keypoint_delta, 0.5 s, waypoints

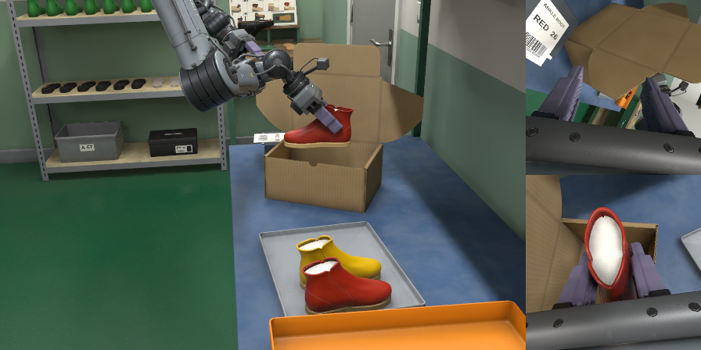R 165 444 1347, 70 71 -9, -13 0 -99, 40. L -32 372 1685, 58 53 -62, 36 -85 -39, 68. Base. Camera 653, -1 39 92, 100 4 0

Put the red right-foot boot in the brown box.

R504505578499502472495502502 L500500500500500501500500501 B500500500
